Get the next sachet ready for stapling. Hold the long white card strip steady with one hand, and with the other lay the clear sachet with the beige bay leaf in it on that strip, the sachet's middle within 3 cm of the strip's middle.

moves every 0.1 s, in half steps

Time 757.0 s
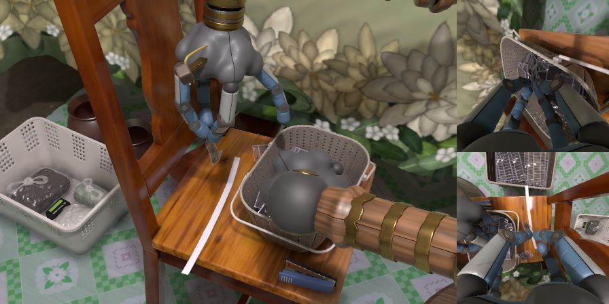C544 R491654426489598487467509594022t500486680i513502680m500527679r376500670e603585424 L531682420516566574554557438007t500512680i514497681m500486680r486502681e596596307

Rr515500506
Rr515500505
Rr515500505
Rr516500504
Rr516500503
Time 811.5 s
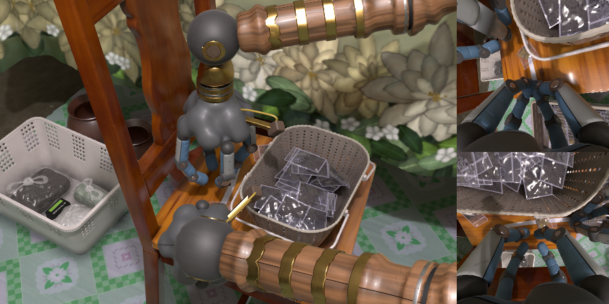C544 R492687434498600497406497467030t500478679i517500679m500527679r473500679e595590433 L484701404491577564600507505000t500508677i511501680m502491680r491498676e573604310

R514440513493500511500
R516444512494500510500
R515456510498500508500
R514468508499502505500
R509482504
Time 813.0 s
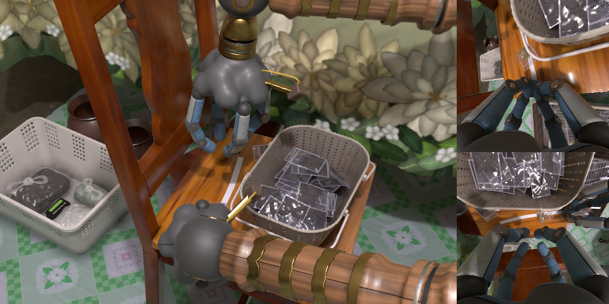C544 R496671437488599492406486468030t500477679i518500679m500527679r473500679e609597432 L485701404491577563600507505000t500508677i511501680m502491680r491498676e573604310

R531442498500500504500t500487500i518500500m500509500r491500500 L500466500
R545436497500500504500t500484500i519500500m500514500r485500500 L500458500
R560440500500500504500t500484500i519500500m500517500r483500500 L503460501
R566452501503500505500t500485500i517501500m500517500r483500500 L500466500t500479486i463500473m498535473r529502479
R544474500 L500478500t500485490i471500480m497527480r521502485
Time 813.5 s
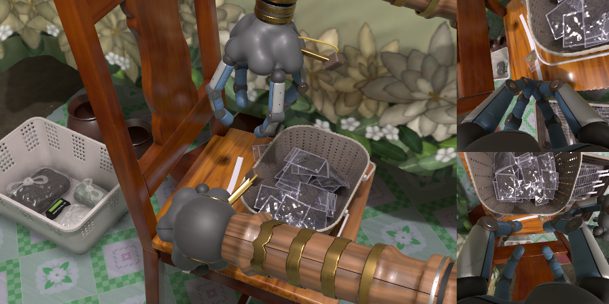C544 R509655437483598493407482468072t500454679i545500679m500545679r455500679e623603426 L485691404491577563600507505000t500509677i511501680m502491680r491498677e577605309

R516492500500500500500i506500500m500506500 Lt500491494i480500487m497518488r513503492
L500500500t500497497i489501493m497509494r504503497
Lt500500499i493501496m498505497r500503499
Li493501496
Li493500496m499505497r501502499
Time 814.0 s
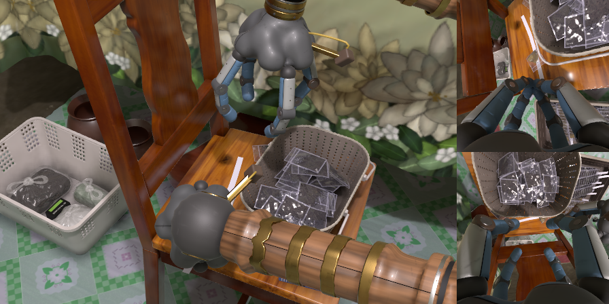C544 R511655437483598493407482468082t500449679i551500679m500551679r449500679e624603425 L484690404491577564600507505002t500512678i512502680m500490679r488500677e577605309

Lr502502499
hold
R502500499
Li493499496
hold
R502498499 Lt500498498i494499496
hold
R512496500 L501486495t500502500i498499498m499500499r498502500
R531492501 L503462485t500518502i516499501m499482501r482501502
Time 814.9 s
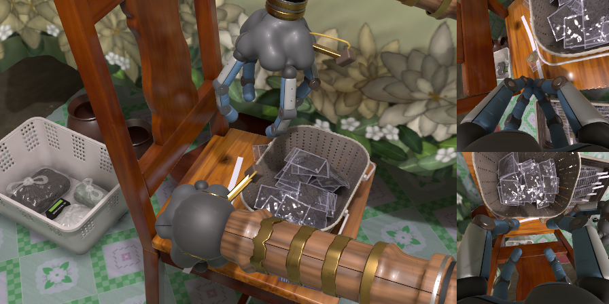C544 R512654437483598493407482468082t500449679i551500679m500551679r449500679e625604425 L485689403491577564600507505004t500513678i512502680m500490679r487501677e578605309

R548486502499500503500 L503442477t500531503i534499501m500467503r468501502
R559484505500500504500 L506430475t500536500i536500500m500467500r464500501
R561484506502500503500 L505424474t500522499i527500499m500472499r475499500
R559486502502500503500 L504424472
R555488503500500504500 L503428473i505499500r496499500
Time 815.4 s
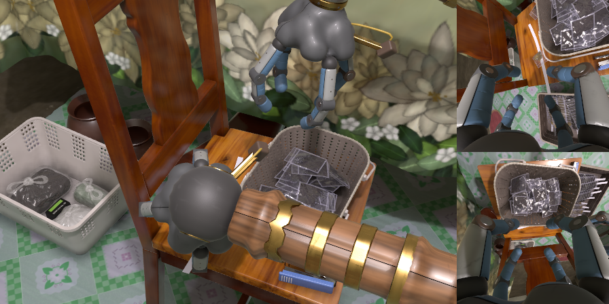C544 R527650438480598494408479468082t500449679i551500679m500551679r449500679e639607415 L486671396491577563600508505082t500552679i551501679m500451679r449501679e586607307

R550488503 L504434475i501499500m500497500
R544488504501502502500 L504442479t500499500
R539490503 L503450482m500501500
R533492501501500502500 L503456485
R528494500 L502464487i499500500r501499500
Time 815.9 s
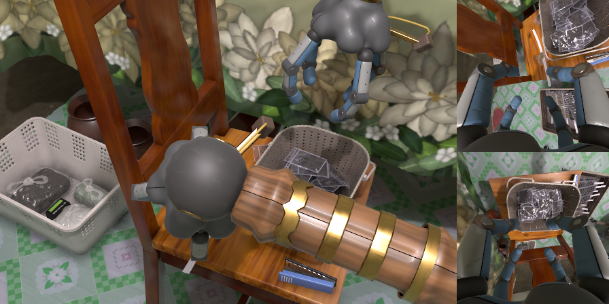C544 R538648439477597494408476468082t500449679i551500679m500551679r449500679e648607407 L486655390491577563600508505084t500551679i552500679m500448679r448501679e589607306

R519496501 L502476492
hold
R503498501
L500498500
hold
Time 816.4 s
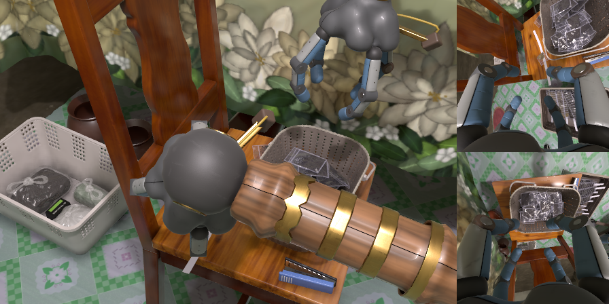C544 R541647439477597494408476468082t500449679i551500679m500551679r449500679e650607406 L486653389491577564600507505083t500551679i551500679m500449679r449500679e589607306

hold
hold
R500500500
hold
R500498500
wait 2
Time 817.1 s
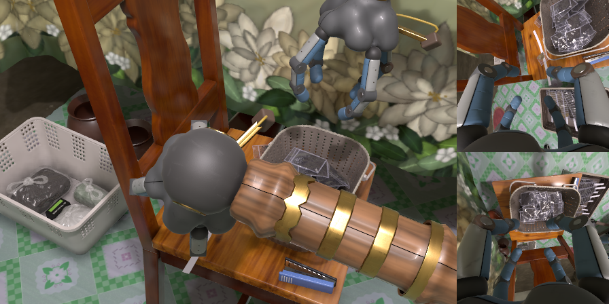C544 R540647439477597494408476468082t500449679i551500679m500551679r449500679e650607406 L486653389491577564600507505083t500551679i551500679m500449679r449500679e589607306

hold
hold
hold
hold
hold
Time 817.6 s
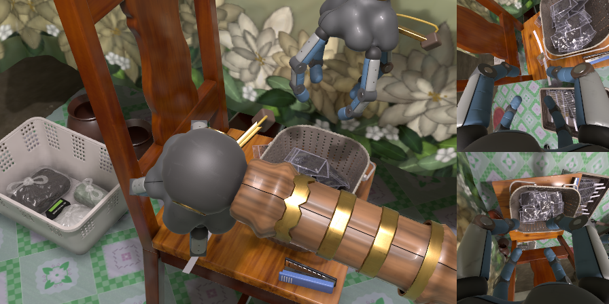C544 R540647439477597494408476468082t500449679i551500679m500551679r449500679e650607406 L486653389491577564600507505083t500551679i551500679m500449679r449500679e589607306

done
